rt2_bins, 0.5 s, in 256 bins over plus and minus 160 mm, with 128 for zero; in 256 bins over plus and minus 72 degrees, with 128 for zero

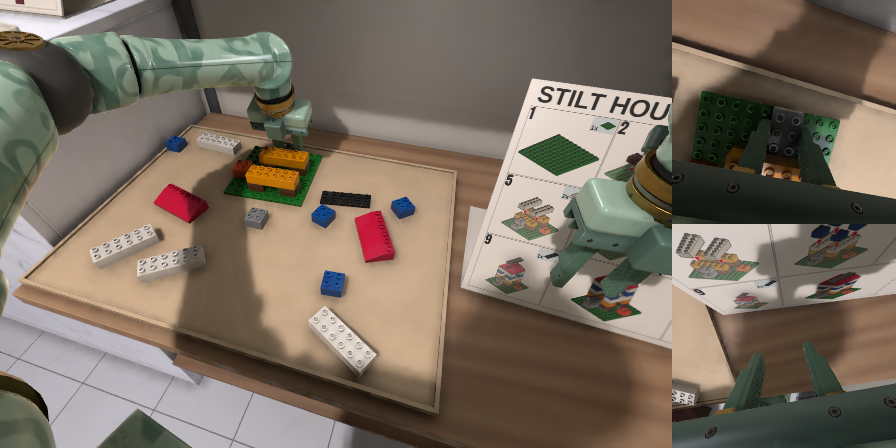R 495 -127 131, 0 0 -100, 23 -97 0, 43. L 663 385 36, 24 6 -97, 24 -97 0, 30. Base. Head 27 48. Camera 191 34 443, 60 30 -74, 45 -89 0

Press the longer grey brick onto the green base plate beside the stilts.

0 128 128 128 128 128 128 155 129 128 140 128 126 128 155 128 128 128 128 128
